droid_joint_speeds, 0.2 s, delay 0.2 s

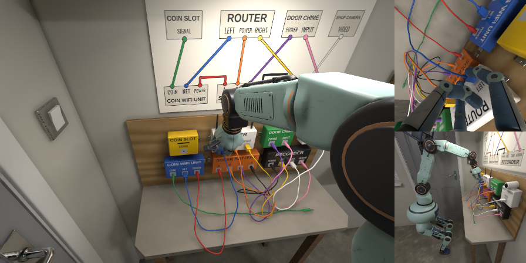R joints -5 11 91 -3 49 7, 546 37 996, 30 0 -95, 95 0 30, 29, tips 0 28 101, 17 9 146, -17 10 146. Torso joints 159. Base. Head -8 34. Camera 69 198 1428, 82 -11 -56, -13 -99 0

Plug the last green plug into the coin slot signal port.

[0.00, -0.06, 0.02, 0.00, 0.04, 0.00, 0.81, 0.000, 0.000, 0.007, 0.000, 0.000, 0.000, 0.000, 0.000, 0.000, 0.000, 0.000, 0.000, 0.00, 0.00, 0.00]
